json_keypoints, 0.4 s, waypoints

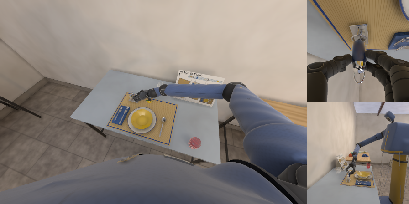R 745 219 103, 34 69 -64, -90 44 0, 25, tips 0 -24 176, 15 25 178, -15 23 178. Base. Head 4 55. Camera 129 1 911, 56 4 -82, 7 -100 0
{"arm": {"points": [704.6, 135.9, 179.6, 765.7, 208.8, 103.0, 725.2, 228.6, 102.9], "thumb": [0.0, -23.6, 176.4], "index": [15.2, 24.8, 178.0], "middle": [-15.2, 23.1, 177.7]}, "base": [0.0, 0.0, 0.000], "head": [0.075, 0.964]}

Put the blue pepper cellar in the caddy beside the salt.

{"arm": {"points": [704.5, 136.9, 172.7, 759.0, 213.0, 96.0, 731.9, 226.3, 95.9], "thumb": [0.0, -15.9, 173.8], "index": [15.2, 17.0, 175.5], "middle": [-15.2, 17.0, 175.9]}, "head": [0.058, 0.964]}
